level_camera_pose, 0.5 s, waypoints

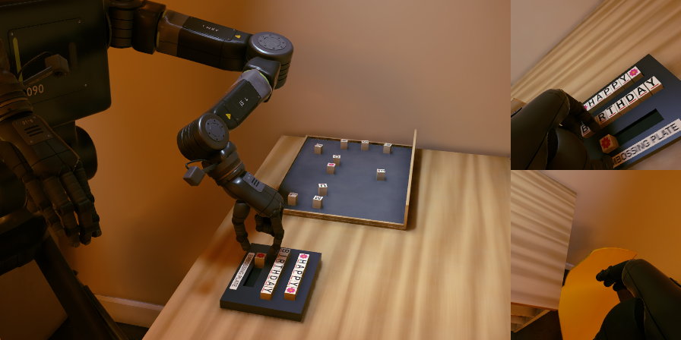R -252 375 695, 0 100 0, 81 0 -59, 96, tips 15 -12 123, 21 106 124, 4 106 125, -13 107 122, -28 104 102. L 9 570 946, 1 100 1, -97 1 26, 20, tips 15 -22 124, 15 -71 125, 7 -44 66, -10 -41 59, -21 -39 53. Base. Camera 619, 0 41 91, 100 0 0
R437594424500600500581500441096t500500500i500500500m500500500r500500500l500500500 L502643487501600501403501526020t500500500i500500500m500500500r500500500l500500500 B500500500

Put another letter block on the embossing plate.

L508636496501600501416500554021i500499500m499500507r500500506l500500504
